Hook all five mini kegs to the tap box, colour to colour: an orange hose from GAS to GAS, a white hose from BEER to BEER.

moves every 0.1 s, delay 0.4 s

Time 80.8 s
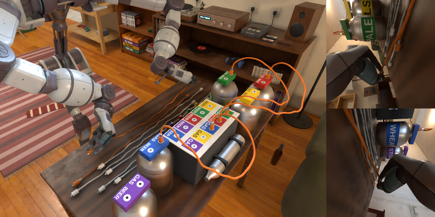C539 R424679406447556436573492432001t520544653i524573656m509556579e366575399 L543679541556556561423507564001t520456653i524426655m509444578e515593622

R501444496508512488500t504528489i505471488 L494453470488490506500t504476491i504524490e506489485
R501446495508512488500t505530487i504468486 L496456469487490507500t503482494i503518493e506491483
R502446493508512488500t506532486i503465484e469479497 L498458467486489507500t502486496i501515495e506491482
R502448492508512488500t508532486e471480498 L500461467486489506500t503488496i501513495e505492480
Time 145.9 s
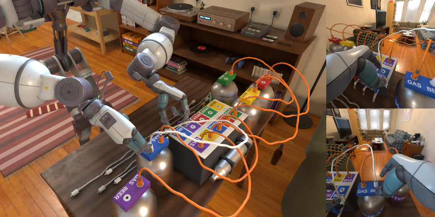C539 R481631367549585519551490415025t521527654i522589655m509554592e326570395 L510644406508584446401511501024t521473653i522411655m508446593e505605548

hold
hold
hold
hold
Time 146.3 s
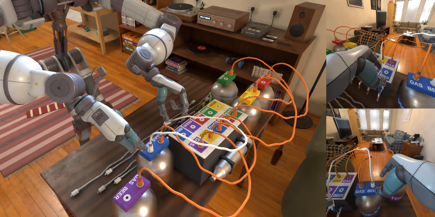C539 R478628366549585520552490415025t521527654i522589655m509554592e324569395 L509641410508584447401511501024t521473653i522411655m508446593e506603550

hold
R500498500 L499500500
hold
hold
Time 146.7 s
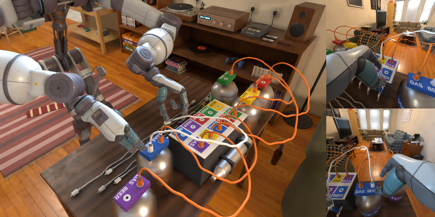C539 R478628366549585520552490415025t521527654i522589655m509554592e324569395 L509641410508584447401511501024t521473653i522411655m508446593e506603550

hold
hold
R497491507501501501500t500504500i500496500
R496483516503502502500t500506500i500495500e496489500
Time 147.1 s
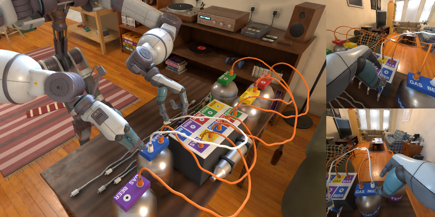C539 R478627366549585520552490415025t521527654i522589655m509554592e324569395 L509641410508584447401511501024t521473653i522411655m508446593e506603550

R501478523507503504500t500506500i501494500
R507480526511505507500t500505500i501494500
R516484527513506509500t500505500i501494500
R522488525515507510500t500503499i500496499
R525491522515508511500t501514496i502487496m500500498e541487501
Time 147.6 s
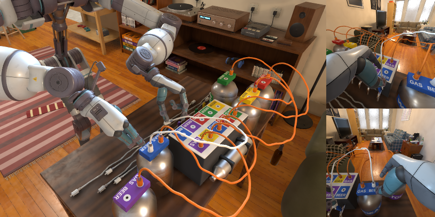C539 R477623370548585521550493414019t522531654i523585655m509554592e324565395 L509641409508584447401511501024t521473653i522411655m508446593e506603550

R524494521515508511500t500501500i500499500m500500501e543487502
R525495519515507510500t500508498i501492498m500500498e543490504
R525498517516507510500t501514496i502486496m500500496
R527497515515508510500t499496501i499505501m500500501
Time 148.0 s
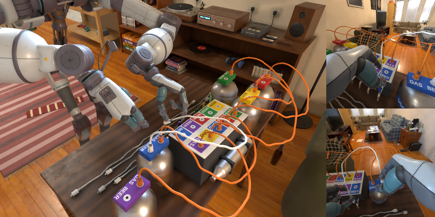C539 R485616382539585536539520410007t522539652i524576654m509555592e337561394 L509641410508584447401511501024t521473653i522411655m508446593e506603550

R527503515515508511500i498511503
R529504514515508510500t499489503m500500503
R530505513515508510500m500500501
R531509512515507510500
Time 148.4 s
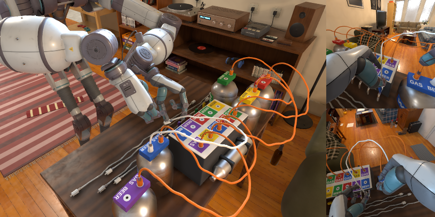C539 R494614389533581549527541413000t522549650i525566651m509555589e354558396 L509641410509584447401511501024t521473653i522411655m508446593e506603550

R532512511515507510500e553506522
R533516507514507509500
R533519504512507508500
R528524500507505505500
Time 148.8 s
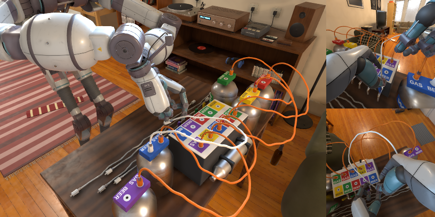C539 R505616395528573563510563423009t521538653i523579655m509554593e375561402 L509641410508584447401511501024t521473653i522411655m508446593e506603550

R522524496503502502500
R513520493500501501500
R506515494
R502507496
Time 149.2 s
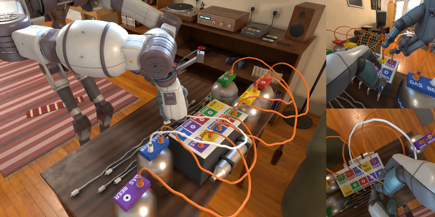C539 R520624398527562574494578437009t521537653i523579655m509554593e397565412 L509641410508584447401511501024t521473653i522411655m508446593e506603550

hold
hold
R501506503
R503512507
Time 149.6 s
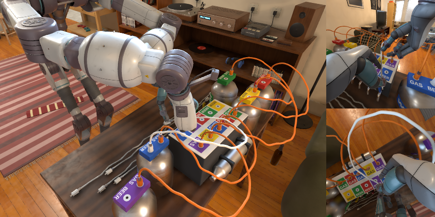C539 R524630396526562574493578438009t521537653i523579655m509554593e404569418 L509641410508584447401511501024t521473653i522411655m508446593e506603550

R505516511
R505514511
R504511510
R502507507
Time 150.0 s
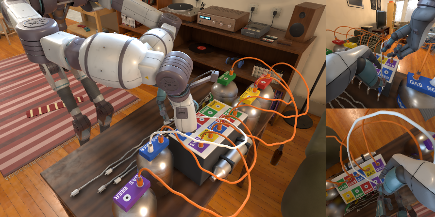C539 R524632397527562574493578437009t521537653i523579655m509554593e404570418 L509641410508584447401511501024t521473653i522411655m508446593e506603550

R501503504e500498500
hold
hold
hold
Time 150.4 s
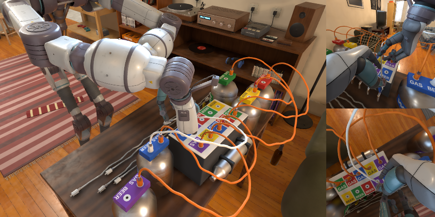C539 R526637401527562574493578437009t521537653i523579655m509554593e405573418 L509641410508584447401511501024t521473653i522411655m508446593e506603550

hold
R500500500501500500500t500503500i500499500
Rt500506500i500496500
Rt500506500
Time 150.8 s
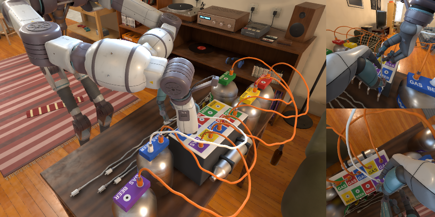C539 R526638401527562574493578437009t521537653i523579655m509554593e405572418 L509641410508584447401511501024t521473653i522411655m508446593e506603550

Rt500505500i500496500
Rt500505500i500496500
Rt500505500i501496500
Rt500505500i501495500
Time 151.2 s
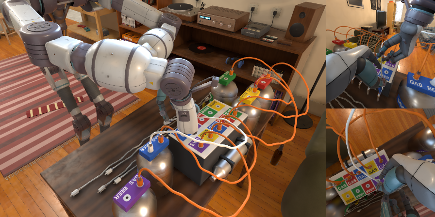C539 R526638401527561574493578438003t521542653i524576655m509554593e405572418 L509641410508584447401511501024t521473653i522411655m508446593e506603550

Rt500505500i501495500
Rt500505500i500495500
Rt500506499i500494500
Rt500508499i501493499
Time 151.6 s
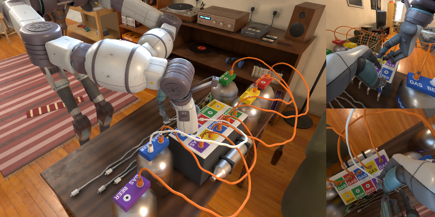C539 R526638401527561574493578438000t521547654i524571655m509554593e405572418 L509641410508584447401511501024t521473653i522411655m508446593e506603550

Rt500510497i501492497m500500499
Rt501516495i502487495m500500496
Rt501520493i503482493
Ri503482494m500500496
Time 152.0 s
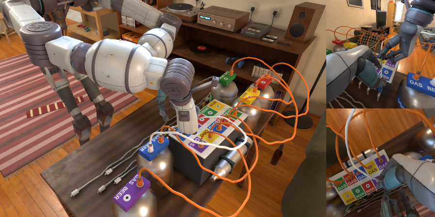C539 R526638401527561574493578438000t521548655i524569656m509554593e405572418 L509641410508584447401511501024t521473653i522411655m508446593e506603550

Rm500500496
Rt501517494m500500496
Rm500500496
Rm500500496
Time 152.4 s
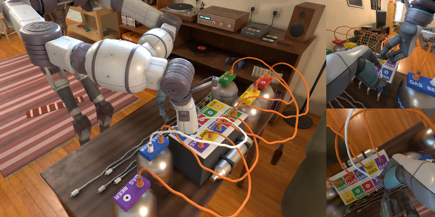C539 R526638401527561574493578438000t522551654i524569655m509554589e405572418 L509641410508584447401511501024t521473653i522411655m508446593e506603550

Rm500500496 L500499501t500497500i500503500
R499498500m500500496 L499496506t500494500i500506500
R499496500501499500500m500501497 L498493511500500502500i501506500
R498494500502499499500m500501498 L499493512501500506500t500495500i501506500
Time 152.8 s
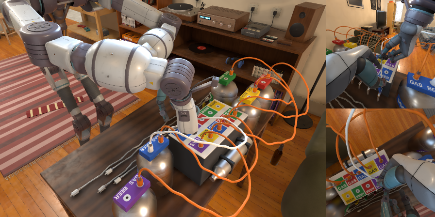C539 R526638401527561574493578438000t522551654i524568656m509555583e405572418 L509641410508584447401511501024t521473653i522411655m508446593e506603550

R499493501503500499500 L500494509502499510500t500495500i501505500
R498493501503500500500 L501495507502499513500t500496499i500505499
R498492501503499500500 L501496506503499515500t501486496i502515496m500500497e503495504
R498491501503499499500 L502496507504499517500t500499500i500502500m500500501e503495504
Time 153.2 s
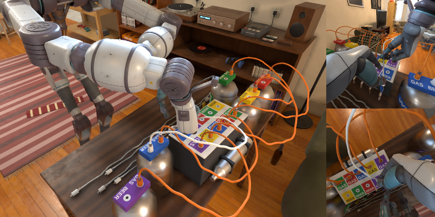C539 R526636402526560575494579439000t522551654i524568656m509555579e405572418 L508639413505585447400507501015t521467653i523418655m508446593e507603553

R499490501 L501495507504499518500t501493498i501506498m500500498e503496503
R498492501502500499500 L500497507503499519500t500506502i499492502m500500502e502499503
R499492501503499499500 L501496506503499519500t499504501m500500501
R499492500503499499500 L502495506503499518500
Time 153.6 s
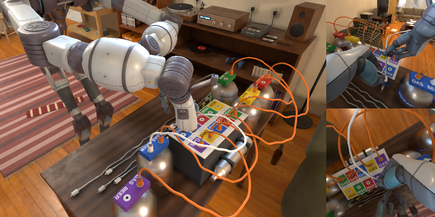C539 R525632402527556578495582443000t522551654i524568656m509556579e404571417 L508637416486586452401483499001t522458652i524427654m508446592e508602554

R499493501503500500500 L501497506504499518500
R498494501502500500500 L501498507504499518500t500501500
R499493500502500500500 L500498507503499518500
R499496500 L500499507503499517500
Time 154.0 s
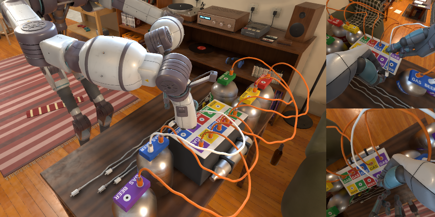C539 R525629402527554580497583445000t522551654i524568656m509556579e403571417 L507635419467583455408461496008t521462653i524422655m508446593e509602555

L500500507503500516500
R500500500 L500502505503500514500
L500504503502500511500
L499504500502499508500e499500497
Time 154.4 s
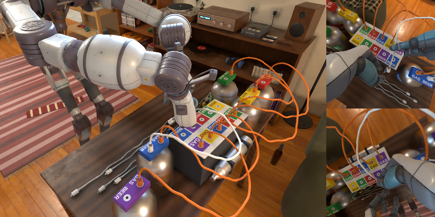C539 R524627403527552581496585447000t522551654i524568656m509556579e403570416 L507634422447574458421439492008t521462653i524421655m508446593e508603555

L500504499501499506500
hold
hold
hold
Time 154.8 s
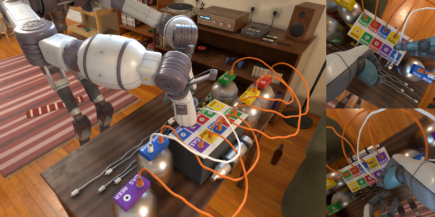C539 R524627403527552581496585447000t522551654i524568656m509556579e403570416 L506635423436566460432427489009t521462653i524421655m508446593e507604554

hold
hold
hold
hold
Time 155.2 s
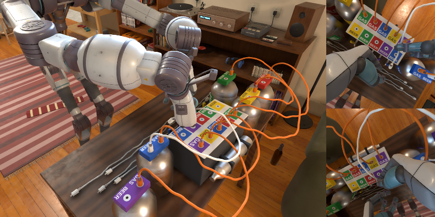C539 R524627403527552581496585447000t522551654i524568656m509556579e403570416 L506636423434564460434425489009t521462653i524421655m508446593e507604554

hold
hold
hold
hold
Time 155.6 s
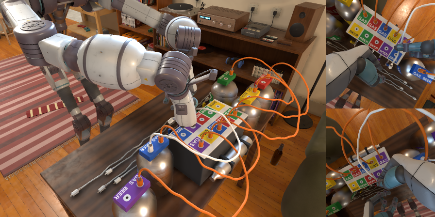C539 R524627403527552581496585447000t522551654i524568656m509556579e403570416 L506636423434564460434426489009t521462653i524421655m508446593e507604554

L500502498501500498500
L501505495501499495500
L501508492501498492500
L501511491502498490500
L501510490502498489500
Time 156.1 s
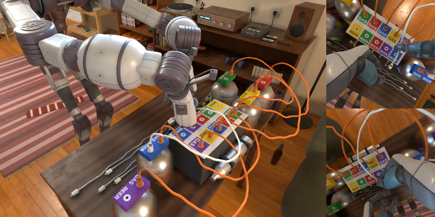C539 R524627403527552581496585447000t522551654i524568656m509556579e403570416 L506636423435564460434426489009t521462653i524421655m508446593e507604553

L501510491501498490500
L501508493501498492500
L501506495501499494500
hold
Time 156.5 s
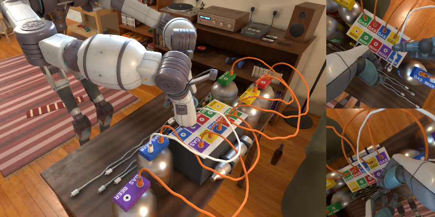C539 R524627403527552581496585447000t522551654i524568656m509556579e403570416 L507640420443572460426434486009t521462653i524421655m508446593e506603550

L500501500500499499500
hold
hold
L500502495502497499500
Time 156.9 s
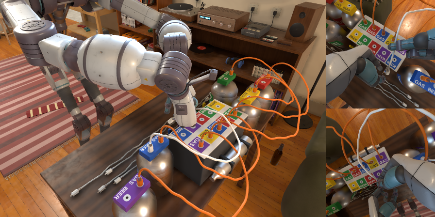C539 R524627403527552581496585447000t522551654i524568656m509556579e403570416 L508643417452578460420443484009t521462653i524421655m508446593e505603548

L500503489505493499500
L499503486506492499500
L499502487506492499500
L499502491504494498500
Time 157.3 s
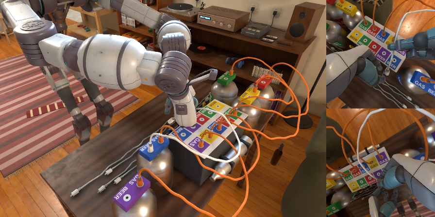C539 R524627403527552581496585447000t522551654i524568656m509556579e403570416 L508643417453578460420443483009t521462653i524421655m508446593e505603547

L500501495503496499500
L500500498501498499500
hold
hold
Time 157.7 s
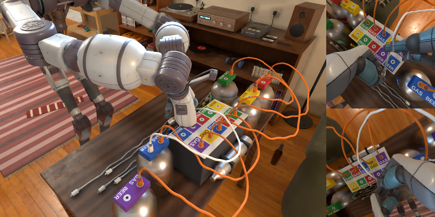C539 R524627402527552581496585447000t522551654i524568656m509556579e403570416 L508644412458582461422446470009t521462653i524421655m508446593e501600538

hold
hold
hold
Lt500497500i500503500
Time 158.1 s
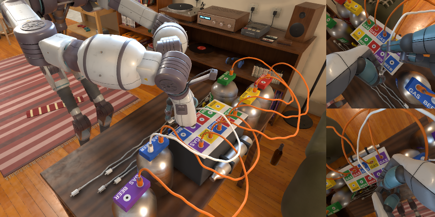C539 R524627403527552581496585447000t522551654i524568656m509556579e403570416 L508644411460583461422447467009t521462653i524421655m508446593e501600537

L500500500500500501500t500496500i500505500
hold
Lt500496500i501505500
Lt500501500i500501500
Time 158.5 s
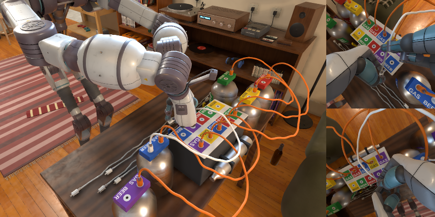C539 R524627403527552581496585447000t522551654i524568656m509556579e403570416 L508644411460583461422447467008t521462653i524422655m508446593e501600537

Lt501492498i502509497m500500498
Lt502484495i503517494m500501496
Lt503477492i504521491
Lt503474490i504524490m500500496
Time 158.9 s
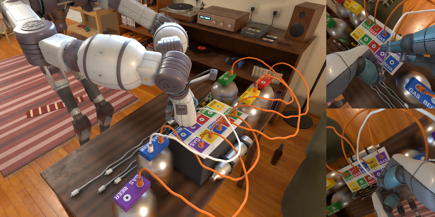C539 R524627403527552581496585447000t522551654i524568656m509556579e403570416 L508644411460583461422447467003t521459653i524426655m508446593e501600537

Rt501510496i502490496m500499503 Lt504471489i505527488m500500496
Rt500497499i500502499m500500507 Lt504471488i504528487m500500496
Rt500487499i499510499m500499512 Lt505471488m500500496
Rt500486500i499511500m500499510 Lm500500496
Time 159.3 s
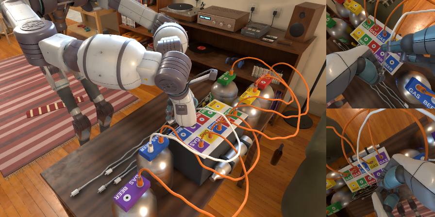C539 R524627403527552581496585447000t522551654i524568656m509556579e403570416 L508644411460583461422447467000t521457653i525428654m508446589e501600537

Rt500488500i499510500m500500506
Rt499496500i499504500m500500503 Lt506472488m500500496
Ri499500500m500500501
Rt500501500
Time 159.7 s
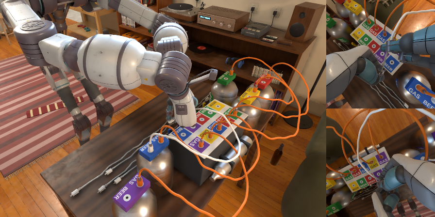C539 R524627403527552581496585447000t522544653i524574655m509554589e403570416 L508644411460583461422447467000t520457652i524428654m509446584e501600537

Ri500499500 Lm500498498
R500499499
R497496495
R495491490500500499500
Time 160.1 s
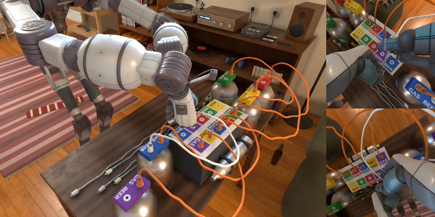C539 R524627403527552581496585447011t521537653i523580655m509554593e403570416 L508644411460583461422447467000t520457652i524428654m509446580e501600537

R493486483i500499500
R494480478499499499500
R500472476496497497500 L500499500500500498500
R503466476492496495500e506477504 L501498500500500496500
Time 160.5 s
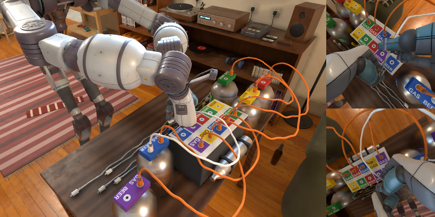C539 R524626402527552581496585447010t521537653i523580655m509554593e402570416 L508644411460583461422447467000t520457652i524428654m509444578e501600537

R495464475488494492500e485476489 L502497500499500494500
R480465473486493490500e460479472 L501496499499500493500t507471489
R466475474485493490500 L500496498499499492500
R458484478486493489500 L500495497498499490500e503495502
